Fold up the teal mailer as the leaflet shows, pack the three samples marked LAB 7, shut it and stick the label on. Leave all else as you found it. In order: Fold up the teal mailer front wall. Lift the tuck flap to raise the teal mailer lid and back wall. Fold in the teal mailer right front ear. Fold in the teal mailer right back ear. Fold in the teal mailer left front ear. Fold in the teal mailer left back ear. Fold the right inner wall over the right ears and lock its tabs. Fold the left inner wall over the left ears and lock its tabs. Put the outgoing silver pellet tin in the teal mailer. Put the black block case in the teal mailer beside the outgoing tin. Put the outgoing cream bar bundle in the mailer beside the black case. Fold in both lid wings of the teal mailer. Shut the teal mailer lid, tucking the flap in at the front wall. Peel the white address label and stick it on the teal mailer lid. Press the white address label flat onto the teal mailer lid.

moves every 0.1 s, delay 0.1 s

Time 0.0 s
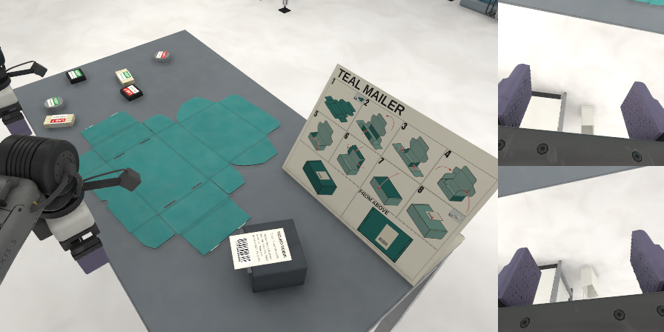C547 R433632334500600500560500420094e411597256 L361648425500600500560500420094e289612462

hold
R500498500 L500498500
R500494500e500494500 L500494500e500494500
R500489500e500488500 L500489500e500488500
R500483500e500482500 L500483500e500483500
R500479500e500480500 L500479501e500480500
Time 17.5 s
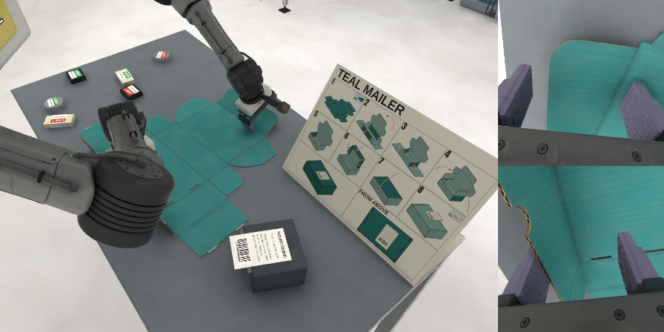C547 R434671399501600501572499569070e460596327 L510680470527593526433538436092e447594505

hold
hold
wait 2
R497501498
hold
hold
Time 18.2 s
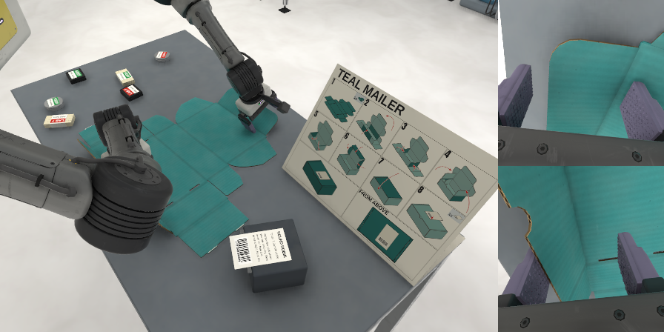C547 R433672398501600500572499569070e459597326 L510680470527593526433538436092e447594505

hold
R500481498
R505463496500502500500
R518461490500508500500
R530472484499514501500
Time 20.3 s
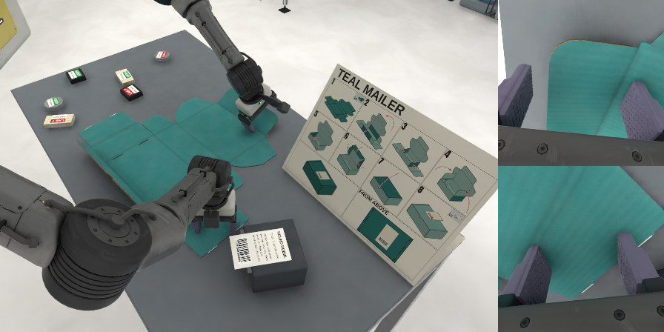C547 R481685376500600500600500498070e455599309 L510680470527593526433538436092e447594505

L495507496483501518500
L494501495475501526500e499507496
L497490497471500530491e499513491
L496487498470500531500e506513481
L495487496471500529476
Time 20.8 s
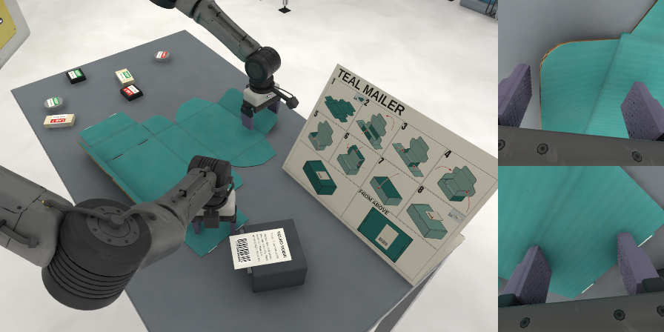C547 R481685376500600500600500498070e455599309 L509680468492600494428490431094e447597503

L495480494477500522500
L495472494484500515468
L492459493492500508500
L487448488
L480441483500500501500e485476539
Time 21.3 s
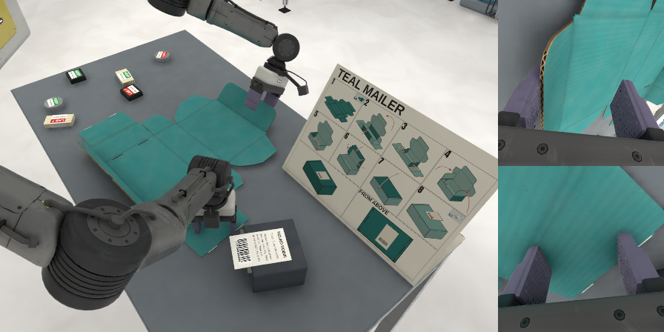C547 R481685376500600500600500498070e455599309 L506667465459582460440443443065e451597498

L474440477e486476534
L469443472e487479528
L466446468499500501500e489483521
L462452464e492487515
L459457462498500502500e495489510
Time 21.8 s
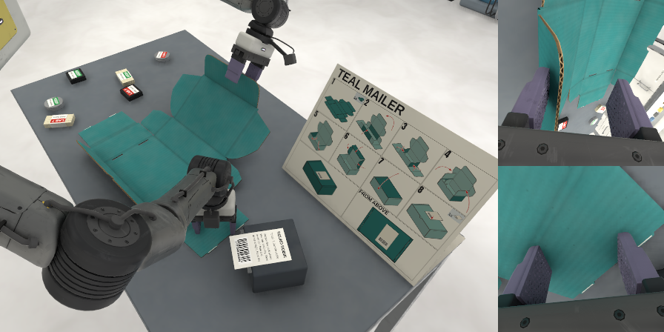C547 R481685376500600500600500498070e455599309 L493636453459582461441443443061e444586514

L457464459
L455470456498500502500
L453478455498501502500
L452485454498501502500
L452493454498500502500
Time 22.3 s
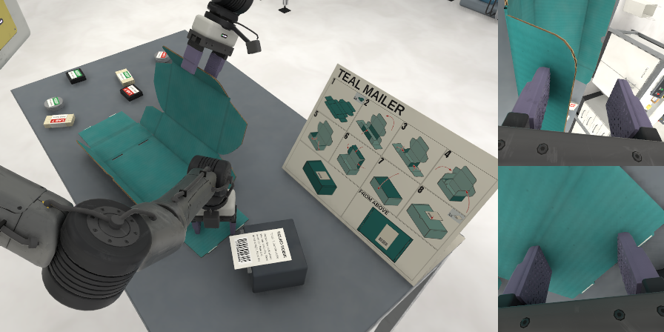C547 R481685376500600500600500498070e455599309 L470617431457581459441441444060e443583517

L451500453
L452508454499500502500
L453515455
L454522456e512525468
L456529458
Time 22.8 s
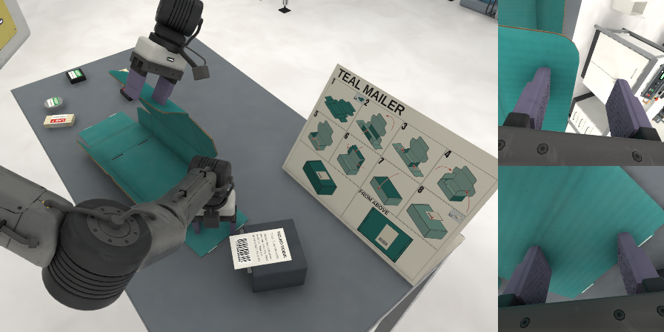C547 R481685376500600500600500498070e455599309 L444618406456579458443439445060e449591505

L458536461
L461541463
L465548467500500500500
L470552471
L477548478
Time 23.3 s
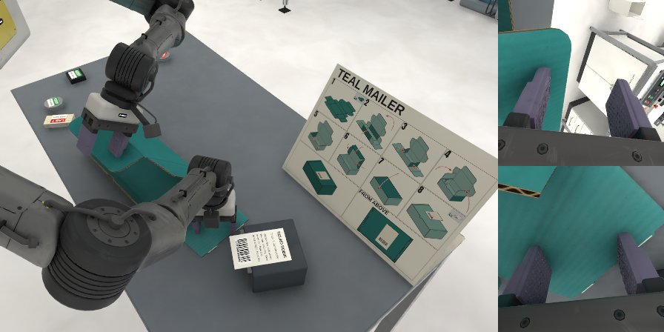C547 R481685376500600500600500498070e455599309 L422637386455579457443438446059e449609486

L485539485
L497515497
L508488508
L519467518
L527458525
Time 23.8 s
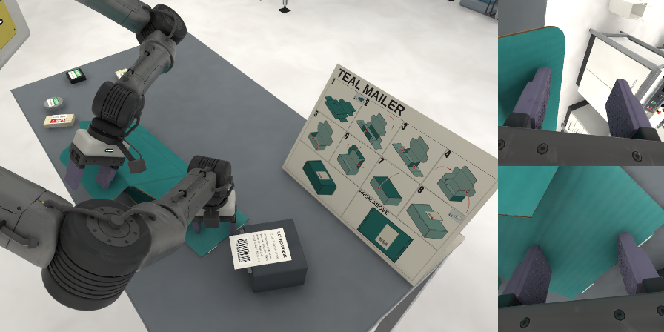C547 R481685376500600501600500498070e455599309 L416648380455578457443438446059e445617481

L533456531
L536459534
L539464536502500497500
L541470538505500495500
L543476540507500493500
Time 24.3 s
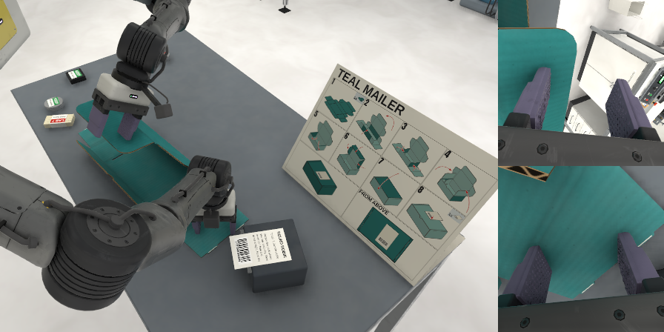C547 R481685376500600501600500498070e455599309 L432625395456579458442439445059e451599495

L544482541507500493500
L546489543507500493500
L546495544507500492500
L546501544507500493500e490478523
L546506544506500495500
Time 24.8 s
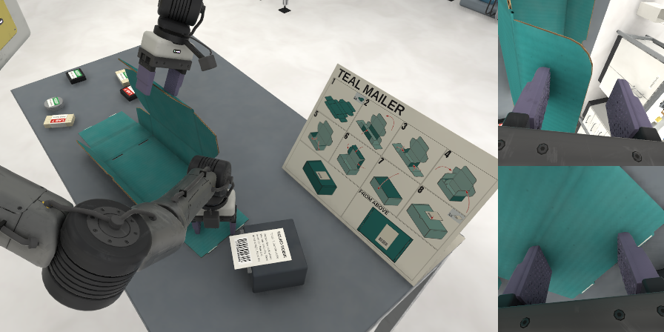C547 R481685376500600500600500498070e455599309 L454617416467589468436454439060e449584510

L542510541503500497500
L535512535
L523510523500500500500
L509505510
hold
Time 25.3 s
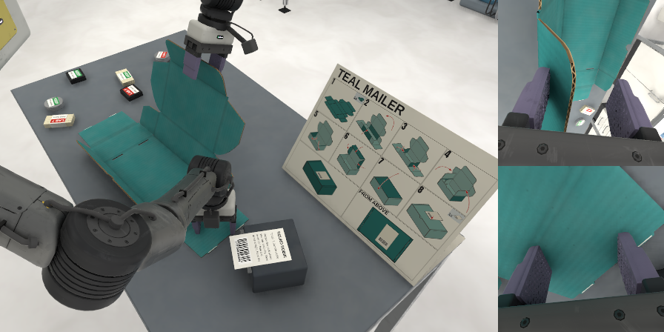C547 R481685376500600500600500498070e455599309 L474621435471592472434460437060e444579517

hold
hold
hold
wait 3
R498495499 L499483500
R498482499 L499466500
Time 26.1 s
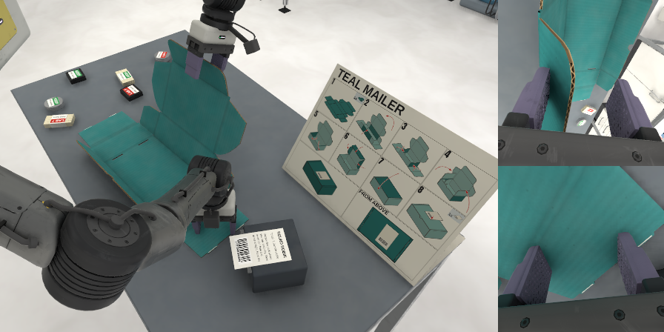C547 R480685376500600500600500498070e455599309 L474621435471592473434460437060e444579517

R500471500e506482491 L500458500
R501471500e507481493 L501461500
R500482500 L500476500
L499492500
hold
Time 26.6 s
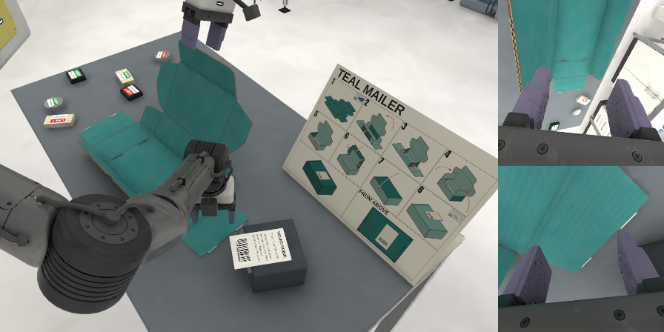C547 R480674375500600500600500498070e457592305 L474603436471592473434460437060e446572518

hold
hold
hold
R500500501 L501501500
R501500501
hold
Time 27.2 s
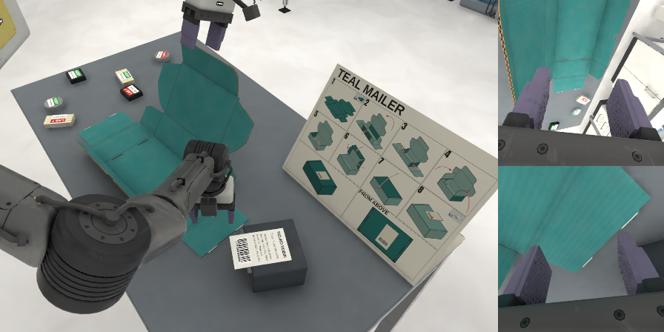C547 R480674376500600500600500498070e457592306 L474603435471592473434460437060e446572517

hold
hold
B496497505
B487489517
B475479533
B467473542
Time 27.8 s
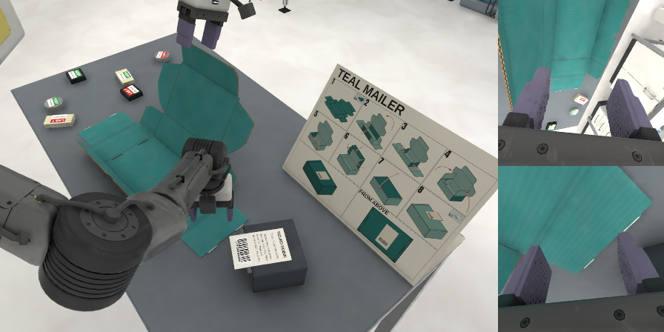C547 R478674377500600501600500501070e457592306 L470603436472592472436460435060e441572517

B468475540
B477484528
hold
hold
hold
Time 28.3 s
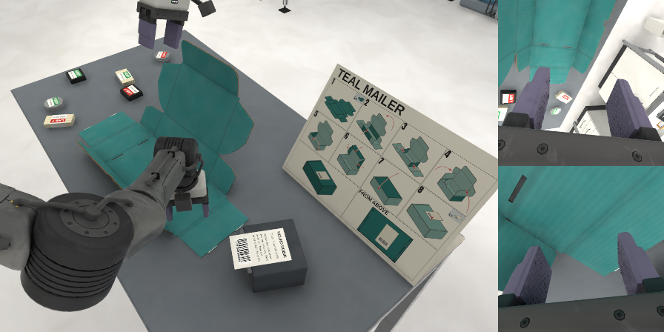C547 R466674379500600500599500512070e453592307 L452604437475592469443460429060e413572515

hold
R498501500
hold
hold
hold
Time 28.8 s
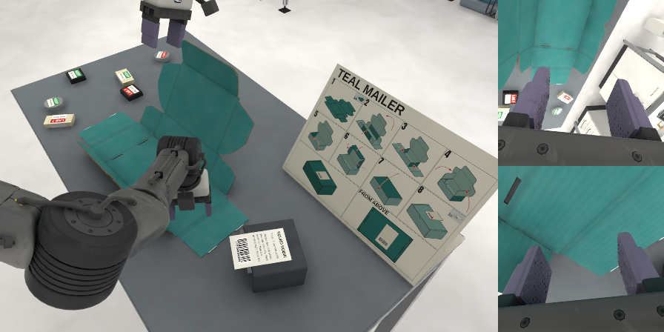C547 R467674379500600500599500511070e453592307 L453603438475592469442460429060e414572515

R498492491500514500460 L487513494507500501475
R496484483500528500460 L475527488514500502500
R494484477500535500460 L467535484519501502500
R494488479500535500460 L466536485522502501500
R495491480500536500460e492500477 L466536486523503498500
